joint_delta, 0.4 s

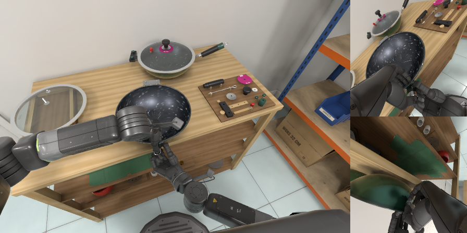R joints -3 24 -54 107 -68 -28 -84, 383 -12 71, 85 28 45, 32 39 -86, 5, tips 18 32 106, 18 61 108, 6 43 75, -10 40 66, -21 39 60. L joints 59 25 -82 114 40 -86 78, 367 -3 90, -23 -7 -97, -96 17 21, 36, tips 15 -21 124, 21 -74 125, 4 -70 125, -12 -70 121, -28 -70 109. Torso joints 387. Base. Head -10 52. Camera 64 -13 632, 60 -11 -79, -17 -98 0

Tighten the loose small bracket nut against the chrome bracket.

R503498494499506485474501t500500500i499502501m500500500r500500500l500500500 L499500500499502502498485t499492499i500504500m500504499r500502500l500500500 B500500500
